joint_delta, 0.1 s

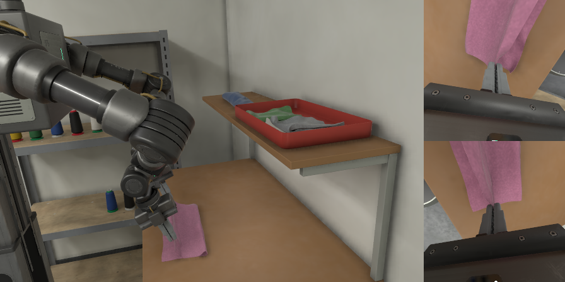R joints 65 24 -122 113 -53 -58 82, 384 -177 70, 36 1 -93, 93 -3 36, 2. L joints 67 7 -122 103 -60 -50 94, 400 76 70, 35 -4 -94, -94 0 -35, 2. Torso joints 944. Base. Camera 358 -959 592, 20 93 -30, 97 -23 -7

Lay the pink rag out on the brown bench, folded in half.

R470489485477535476476502 L472495486478521484482503 B500500500
